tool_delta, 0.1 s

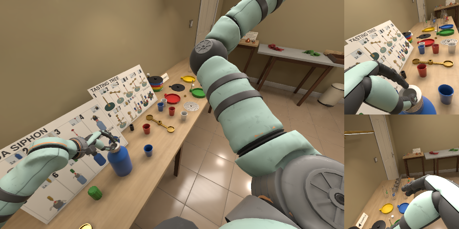R 242 27 622, -62 56 55, 66 -1 75, 81, tips 13 -10 103, 18 89 104, 3 90 105. L -222 442 305, 48 86 18, 22 8 -97, 33, tips 20 -28 103, 18 -57 106, 3 -90 105. Base. Head -32 39. Camera 644, 2 67 75, 100 -3 0

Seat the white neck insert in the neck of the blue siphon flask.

R500501500t500500500 L505500493500500500503t496503501i499501500m500501500
